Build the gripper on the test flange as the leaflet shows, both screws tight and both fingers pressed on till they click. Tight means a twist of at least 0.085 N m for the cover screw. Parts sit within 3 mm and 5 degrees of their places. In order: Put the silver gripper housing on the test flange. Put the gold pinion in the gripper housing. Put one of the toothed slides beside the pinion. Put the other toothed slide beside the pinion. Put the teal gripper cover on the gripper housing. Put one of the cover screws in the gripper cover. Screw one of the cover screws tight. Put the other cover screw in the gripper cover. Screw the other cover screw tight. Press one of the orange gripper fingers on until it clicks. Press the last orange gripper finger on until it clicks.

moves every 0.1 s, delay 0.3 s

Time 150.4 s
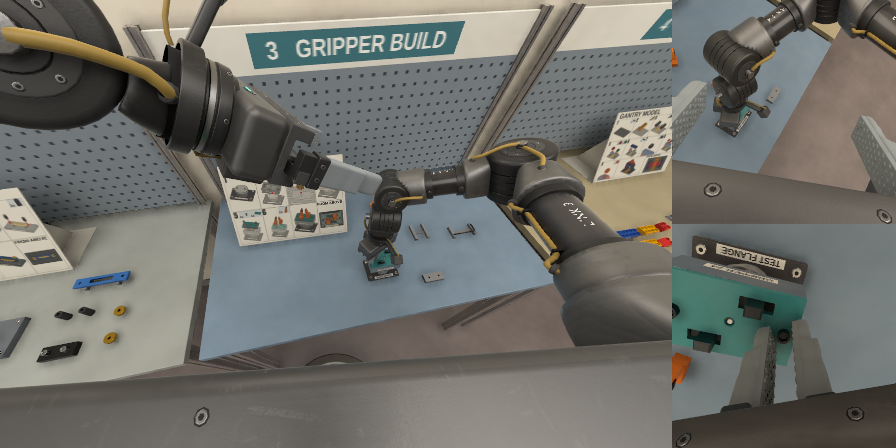C553 R530665336500600500428500431014e584568332 L502541305573559536551488415110e391485289

R500500500500440500500
R500500500500441500500
R500500500500440500500
R500500500500440500500e491486503
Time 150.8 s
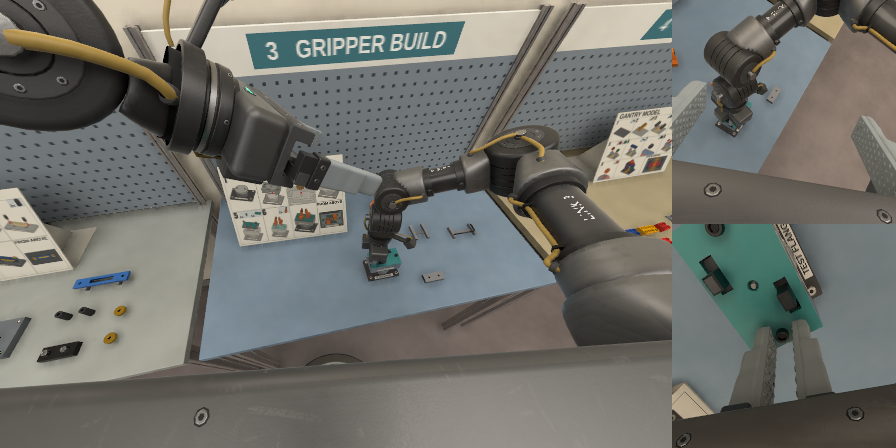C553 R530665336500600500502500400014e582564333 L502541305573559536551488415110e392485289

R500499500500440500500
R500499500500440500500
R500499500500441500500e500499500
R500500500500441500500
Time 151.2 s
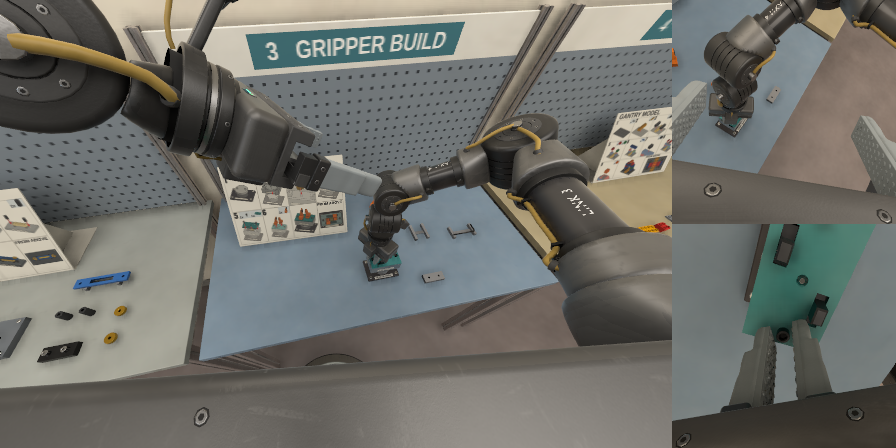C553 R530665336500600500574500433014e579560334 L502541305573559536551488415110e392486289

R501500500500440500500e504504499
R501500500500440500500
R500500500500440500500e501500500
R499500500500439500500
